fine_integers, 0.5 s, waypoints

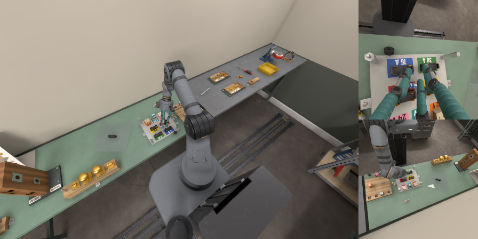R 484 -59 67, -36 41 -84, -55 63 54, 30. Base. Camera -1 128 879, 47 -32 -82, -56 -83 0
48357,-5899,6705,9963,-26555,-7847,3027,0,0,0

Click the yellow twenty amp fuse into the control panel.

48889,-6474,9559,9975,-26548,-7842,3030,5,19,0
